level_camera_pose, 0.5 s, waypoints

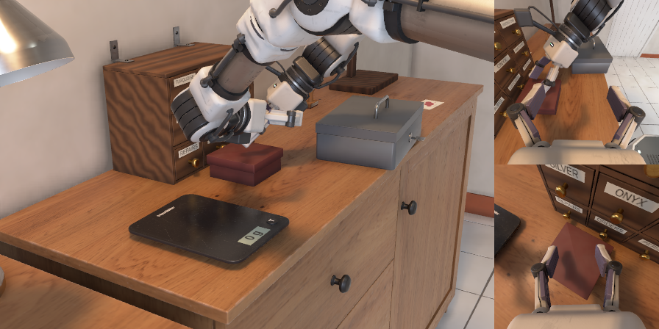R -10 384 1175, -70 71 2, 1 -1 100, 60. L 37 306 1045, 50 26 82, 85 0 -52, 96. Camera 468, -1 36 93, 100 2 0
R497596544430571502501499600060 L509577511550526582585500448096

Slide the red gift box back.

R497602543430571503504500600060
